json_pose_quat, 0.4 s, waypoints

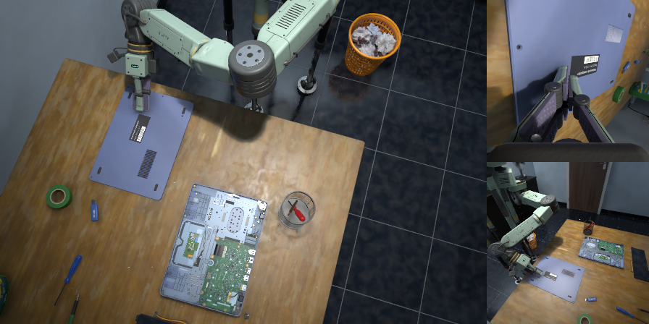R 208 -579 21, 58 -44 -68, 55 -41 73, 0. Camera 737 -540 1067, -23 12 -97, 47 88 0
{"arm": {"position": [0.208, -0.579, 0.021], "rotation": [0.355, 0.821, 0.409, 0.177], "gripper": 0.000}}

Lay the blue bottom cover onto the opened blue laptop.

{"arm": {"position": [0.157, -0.557, 0.017], "rotation": [0.351, 0.825, 0.408, 0.175]}}
